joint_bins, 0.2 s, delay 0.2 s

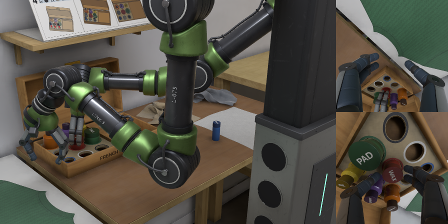R joints -46 43 48 -39 -79 -91, 588 218 892, 8 12 -99, -81 59 1, 51, tips 0 -35 145, 12 33 146, -12 33 146. L joints 26 -5 128 -10 -85 -162, 420 399 952, 3 -4 -100, 70 71 -1, 56, tips 0 37 145, 12 -36 147, -12 -36 147. Torso joints 656. Base. Camera -590 818 1527, 70 -59 -39, -64 -77 1

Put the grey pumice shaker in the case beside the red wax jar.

131 112 170 130 110 110 104 128 128 128 128 128 128 128 128 128 128 128 128 128 128 128 113 128 128 128 128 128 128 128 128 128 128 128 128 128
